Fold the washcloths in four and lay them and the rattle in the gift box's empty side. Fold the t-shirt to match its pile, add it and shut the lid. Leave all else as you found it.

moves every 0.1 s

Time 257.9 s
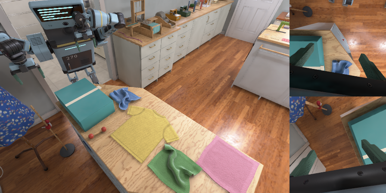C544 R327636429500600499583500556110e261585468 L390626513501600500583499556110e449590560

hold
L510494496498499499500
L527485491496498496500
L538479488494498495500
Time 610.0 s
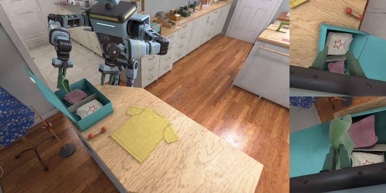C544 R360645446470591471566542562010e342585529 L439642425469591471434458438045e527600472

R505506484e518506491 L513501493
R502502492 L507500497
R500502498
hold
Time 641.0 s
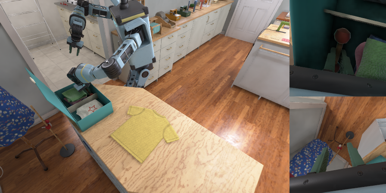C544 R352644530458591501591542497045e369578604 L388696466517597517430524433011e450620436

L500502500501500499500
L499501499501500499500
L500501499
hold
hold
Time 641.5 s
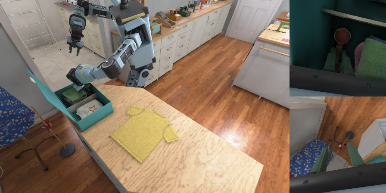C544 R352644530458591501591542497045e369578604 L388696465518597518430526433011e450620437

L500501500500500500510
hold
hold
hold
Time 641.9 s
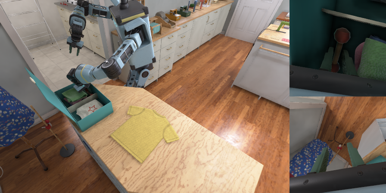C544 R352644530458591501591542497045e369578604 L388697465518597518430526433021e450620437

hold
hold
hold
hold
L500494500499500501500
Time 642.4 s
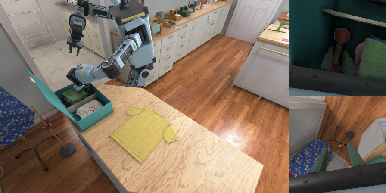C544 R352644530458591501591542497045e369578604 L388696465518597518430526433021e450620437

L500487500497500502500
L500480500495500504500e507486494
L500475501494500506500
L500472500495500505500
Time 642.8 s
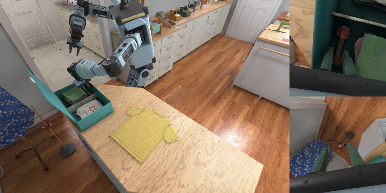C544 R352644530458591501591542497045e369578604 L388686465511599511429515431021e453615434

L500473500496500504500
L500473500496500504500
L500473500496500504500
L499472501496500504500
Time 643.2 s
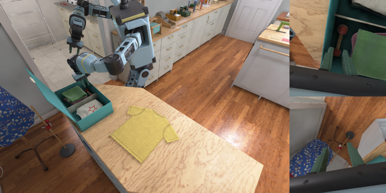C544 R352644530458591501591542497045e369578604 L388674465504600504428506431021e456610432

L500473501497500503500
L503474500497500503500
L506475500496500503500e509487496
L512479501497501503500
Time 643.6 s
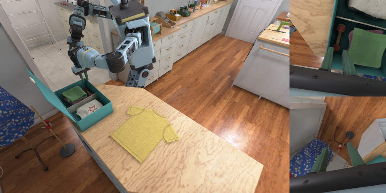C544 R352644530458591501591542497045e369578604 L390663466499600499428499431021e459605431

L519482501497500503500
L522484501497500503500
L522483501498500502500
L522484501498500502500
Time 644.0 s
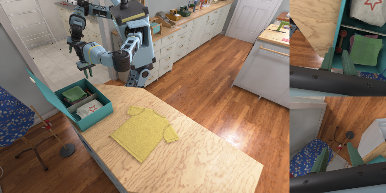C544 R352644530458591501591542497045e369578604 L400655466495600495428493431021e468602428

L521484501498500502500
L521484500498500502500
L521484500497500502500
L517487501498501502500
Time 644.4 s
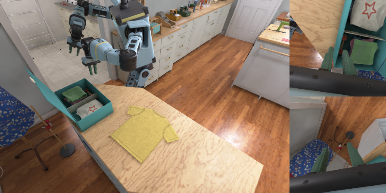C544 R352644530458591501591542497045e369578604 L409648466491599491428487432021e477600427

L512491501499500501500
L506496500499500500500
hold
L500500500
hold
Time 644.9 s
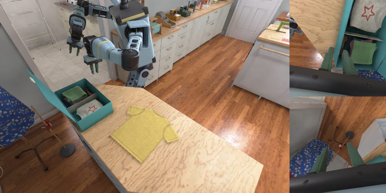C544 R352644530458591501591542497045e369578604 L411647466490599490428486432021e480599427

R500500500500500500505 L500500501500499500528
R500500500500502499500 L499500502501496500500
R501501500499504498500 L497500503501492500500
R501502501498507497500 L495501504501488500500
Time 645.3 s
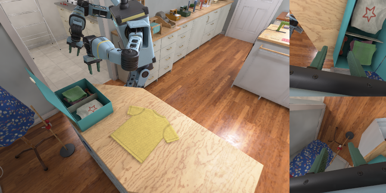C544 R352645530459591502591541494050e369578603 L411647466491599490433487427049e479599427

R500502502498509496500 L494501506501484500500
R501502501498510495500 L493501507502482500500
R502502500498510495500 L493501507502482500500e488497501
R502503500498509495500 L494501507502483500500
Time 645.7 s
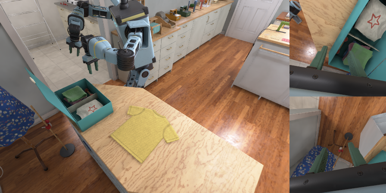C544 R352646530466594504592534479050e368580603 L408647469493599491454489412049e474599427

R501502501498509495500 L494501507502482500500
R501502501498510495500 L493502507502482500500
R501502501498510495500 L493501507501483500500
R501503500498510495500 L493501507501482500500
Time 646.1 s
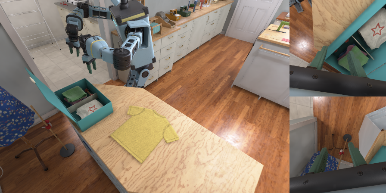C544 R353646530474596506590526465050e367582603 L405648473496600492479491403049e468599428

R501502500497509496500 L493501507502482500500
R502502500497509496500 L494501507502482500500
R502502501498510495500 L494501507502482500500
R501502501498510495500 L493501507502483500500
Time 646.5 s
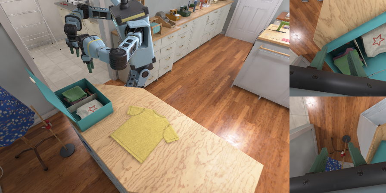C544 R353647531482598505585518451050e367584604 L402648476498600494507494400049e463600429

R501502500498509495500e499501501 L493501507502483500500e491497502
R501502500498509495500 L494501507501482500500
R502502500498510495500 L493501507501482501500
R502501500498510495500 L493501507502483501500
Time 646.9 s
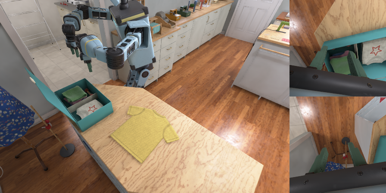C544 R354648531490599504578510438050e366586605 L400649479499600496534497406049e459599431

R501502500498509495500 L493501507502482500500
R501502500498509496500 L493501507502482500500
R501502500498509496500 L494501507502483500500
R501501500498508496500 L495501506501486500500
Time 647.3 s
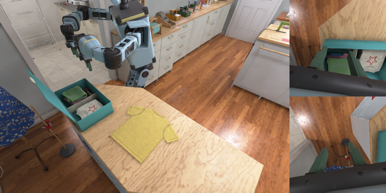C544 R355649531497600501569503427050e365588606 L397649482500600499558499419049e456600432

R501501500498505497500 L496501504501491500500
R501501500499503499500 L498500502501495500500
hold
R500500500
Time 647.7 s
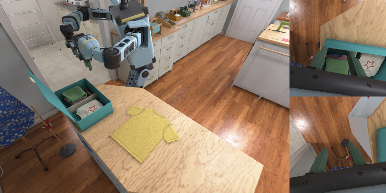C544 R355649531500600500565500424050e365589607 L396649483500600500565500424049e454600432

hold
hold
hold
B497501500
B490505501
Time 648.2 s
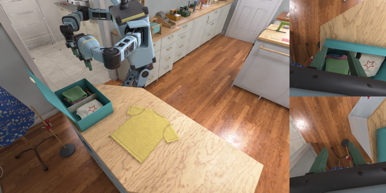C544 R355650531500600500565500424050e366589607 L396649483500600500565500424049e455600432

B480511502
B469516502
B460520503
B453524504
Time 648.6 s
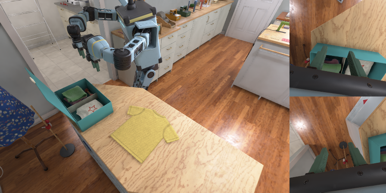C544 R369650528500600500565500424050e379589604 L410649481500600500566500425049e470600430

B448527504
B445528504
B444528504
B445528504
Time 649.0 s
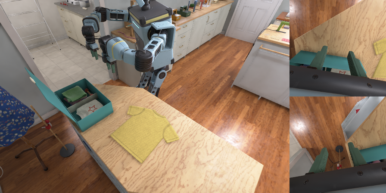C544 R401649522500600500566500425050e406589599 L443649475500600500567500426049e499600426

B448527504
B452524504
B459520504
B468517503
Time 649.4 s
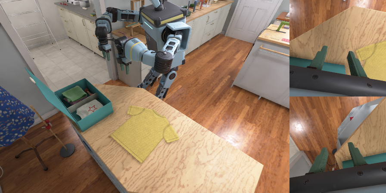C544 R424649518499600500567500426050e429589595 L467649472500600500568500426049e524600423

B478512502
B488506501
B496502500
B500502500
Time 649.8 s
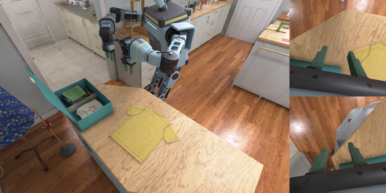C544 R429649517500600500568500426050e437589593 L472649471500600500568500427049e532600422

B499505500
B497509500
B495512500
B494515500
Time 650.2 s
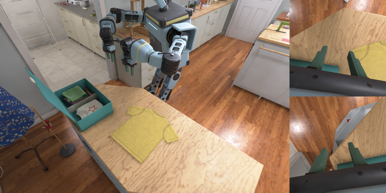C544 R432649513500600500568500426050e439589590 L474649467500600500568500427049e534600419

B493517500
B493520501
B492522501
B491525501
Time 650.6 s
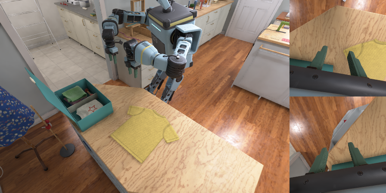C544 R438649506500600500568500426050e445589583 L481649460500600500568500427049e541600412

B490527500
B490529500
B489531501
B488533501
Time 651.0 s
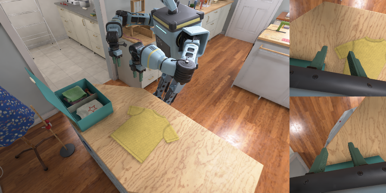C544 R447649495500600500568500427050e453589573 L490649449500600500568500427049e550600402

B488534501
B488535501
B487537501
B486538501
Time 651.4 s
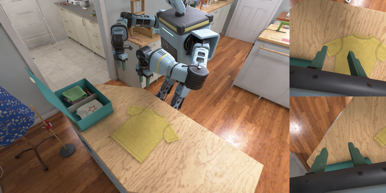C544 R458649482500600500568500427050e464589560 L501649436500600500568500427049e561600389

B486538501
B487538501
B487539500
B486539500
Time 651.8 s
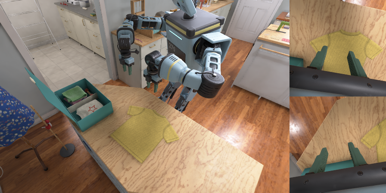C544 R470649468500600500568500427050e476589546 L513649422500600500568500427049e573600375

B486538501
B486538501
B487538501
B487536501
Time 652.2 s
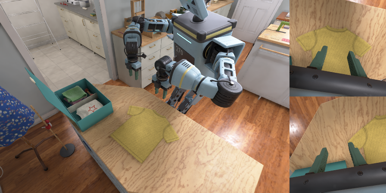C544 R482649454500600500568500427050e488589532 L525649408500600500569500427049e585600362

B488535501
B488533501
B488532501
B489530500
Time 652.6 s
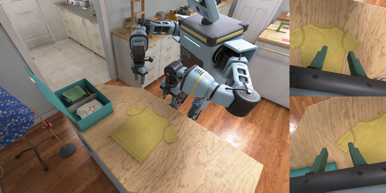C544 R493649442500600500569500427050e498589519 L536649396500600500569500428049e596600350

B491528500
B491526501
B492523501
B492521500
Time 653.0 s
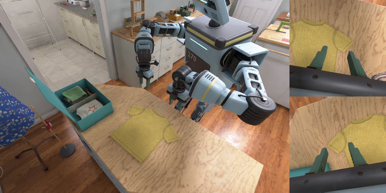C544 R500649432500600500569500427050e506589510 L544649387500600500569500428049e604600340

B493518500
B494516501
B496513501
B497510500
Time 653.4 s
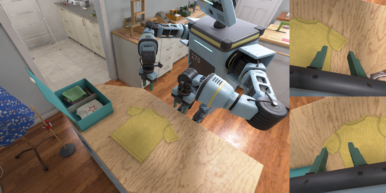C544 R505649427500600500569500427050e511589504 L548649382500600500569500428049e610600334

B498507500
B498504500
hold
hold
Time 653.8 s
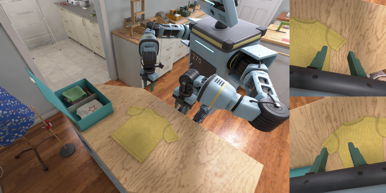C544 R506649426500600500569500427050e512589502 L550649381500600500569500428049e611600333

hold
hold
hold
hold
